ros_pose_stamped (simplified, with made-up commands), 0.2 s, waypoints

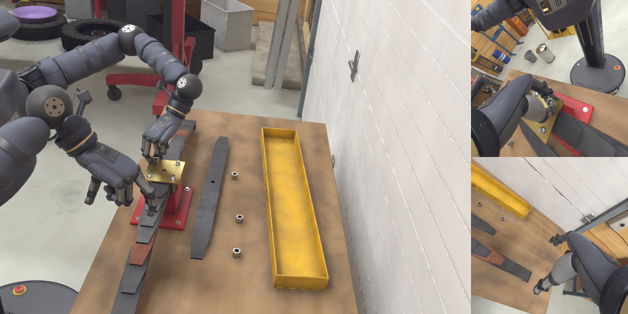R 492 -289 320, 0 0 -100, 100 0 0, 96, tips 15 -12 123, 23 106 124, 6 106 125, -10 40 66, -21 39 60. L 454 146 145, 0 1 -100, 62 79 0, 11, tips 13 -34 124, 24 -61 125, 7 -60 125, -10 -42 56, -22 -42 51. Base. Camera 730 -985 892, -4 85 -53, 99 10 8
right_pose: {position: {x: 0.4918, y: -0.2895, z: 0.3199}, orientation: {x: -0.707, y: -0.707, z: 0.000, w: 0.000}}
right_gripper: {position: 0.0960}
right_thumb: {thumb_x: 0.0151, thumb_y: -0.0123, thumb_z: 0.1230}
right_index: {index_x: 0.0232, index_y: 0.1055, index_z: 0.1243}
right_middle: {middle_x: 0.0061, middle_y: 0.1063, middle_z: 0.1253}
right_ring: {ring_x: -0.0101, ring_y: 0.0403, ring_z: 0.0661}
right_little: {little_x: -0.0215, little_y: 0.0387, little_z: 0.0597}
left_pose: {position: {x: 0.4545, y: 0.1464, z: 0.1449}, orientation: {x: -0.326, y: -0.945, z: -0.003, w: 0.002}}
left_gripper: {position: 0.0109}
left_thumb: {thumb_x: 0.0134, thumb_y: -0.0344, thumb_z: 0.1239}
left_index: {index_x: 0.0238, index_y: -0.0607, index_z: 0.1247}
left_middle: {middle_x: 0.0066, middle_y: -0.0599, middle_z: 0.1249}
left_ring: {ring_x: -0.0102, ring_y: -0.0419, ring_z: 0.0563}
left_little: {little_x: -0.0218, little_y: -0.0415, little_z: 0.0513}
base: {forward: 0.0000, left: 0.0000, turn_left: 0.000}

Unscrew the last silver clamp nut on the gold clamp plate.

right_pose: {position: {x: 0.4916, y: -0.2894, z: 0.3199}, orientation: {x: -0.707, y: -0.707, z: 0.000, w: 0.000}}
right_thumb: {thumb_x: 0.0149, thumb_y: -0.0120, thumb_z: 0.1231}
right_index: {index_x: 0.0231, index_y: 0.1056, index_z: 0.1242}
right_middle: {middle_x: 0.0062, middle_y: 0.1063, middle_z: 0.1253}
right_ring: {ring_x: -0.0101, ring_y: 0.0404, ring_z: 0.0665}
right_little: {little_x: -0.0209, little_y: 0.0386, little_z: 0.0602}
left_pose: {position: {x: 0.4525, y: 0.1461, z: 0.1447}, orientation: {x: -0.187, y: -0.982, z: -0.002, w: -0.001}}
left_gripper: {position: 0.0000}
left_thumb: {thumb_x: 0.0185, thumb_y: -0.0613, thumb_z: 0.1129}
left_index: {index_x: 0.0217, index_y: -0.0497, index_z: 0.1207}
left_middle: {middle_x: 0.0059, middle_y: -0.0487, middle_z: 0.1199}
left_ring: {ring_x: -0.0105, ring_y: -0.0421, ring_z: 0.0561}
left_little: {little_x: -0.0214, little_y: -0.0415, little_z: 0.0511}
